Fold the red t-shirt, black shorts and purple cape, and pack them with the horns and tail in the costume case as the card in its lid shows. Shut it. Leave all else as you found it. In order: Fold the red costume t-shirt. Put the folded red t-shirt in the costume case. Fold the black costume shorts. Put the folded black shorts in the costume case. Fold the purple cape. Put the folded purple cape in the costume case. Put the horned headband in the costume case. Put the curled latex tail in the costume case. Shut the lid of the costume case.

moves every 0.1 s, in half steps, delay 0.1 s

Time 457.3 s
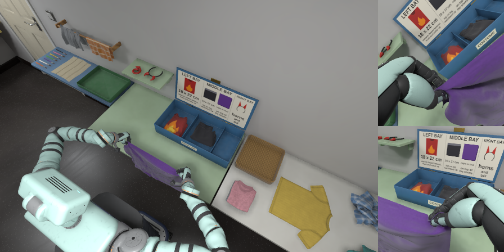C556 R490760350443574535552500586000t512538605i519541605m503537605e529704250 L417760394507600495448500414000t508459602i518458604m502455605e330733391

hold
hold
hold
hold
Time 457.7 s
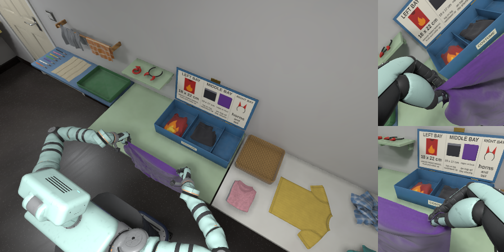C556 R490760350443574535552500586000t512538605i519541605m503537605e529704250 L417760394507600495448500414000t508459602i518458604m501455605e330733391

hold
hold
hold
hold
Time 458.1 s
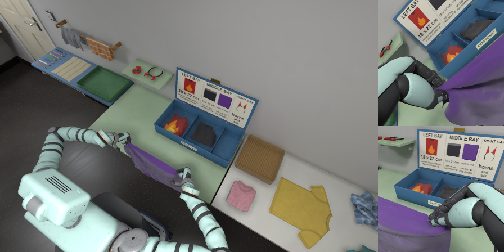C556 R490760350443574535552500586000t512538605i519541605m503537605e529704250 L417760394507600495448500414000t508459602i518458604m502455605e330733391

hold
R502502506498500502500 L502502506498500500500
R505506512496500502500 L507506513496500502500
R510510521494500502500 L512510521496500504500
